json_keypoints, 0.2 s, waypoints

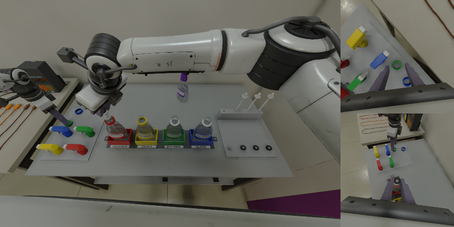R 413 260 984, 19 48 -86, 93 -37 0, 23. L 482 577 799, 0 0 -100, 53 85 0, 56. Base. Head 3 52. Camera 145 4 1324, 61 4 -79, 6 -100 0
{"right": {"points": [390.4, 202.3, 1086.8, 393.6, 268.0, 984.2, 433.2, 252.0, 984.1]}, "left": {"points": [481.5, 577.3, 919.5, 501.8, 609.8, 799.6, 461.8, 545.0, 799.4]}, "base": [0.0, 0.0, 0.000], "head": [0.059, 0.907]}

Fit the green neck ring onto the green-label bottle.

{"right": {"points": [391.5, 201.4, 1080.3, 396.0, 266.5, 977.7, 433.0, 251.7, 977.6]}, "left": {"points": [482.1, 575.8, 909.5, 502.4, 608.3, 789.6, 462.4, 543.6, 789.4]}, "base": [-0.2, 0.0, 0.000], "head": [0.057, 0.907]}
